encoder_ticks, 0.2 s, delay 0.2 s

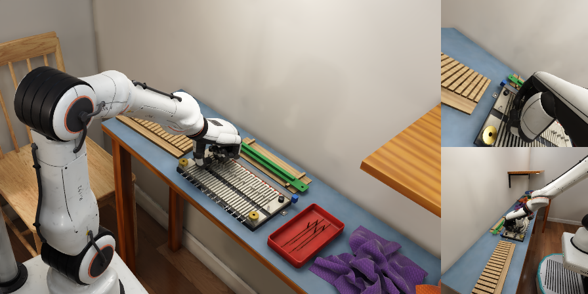R joints -20 -7 133 -47 19 48, 542 148 22, 8 0 -100, 100 5 8, 2, tips 24 49 155, 26 84 157, 9 61 105, -14 57 94, -30 56 85. Torso joints 339. Base. Camera -182 -648 936, 53 57 -62, 77 -63 8
1823,1972,3567,1516,2269,2599,2,24,49,155,26,84,157,9,61,105,-14,57,94,-30,56,85,339,0,0,2048

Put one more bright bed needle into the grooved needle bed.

1825,1975,3557,1529,2273,2582,2,25,49,155,26,84,157,8,61,105,-14,57,94,-30,55,84,339,0,0,2048
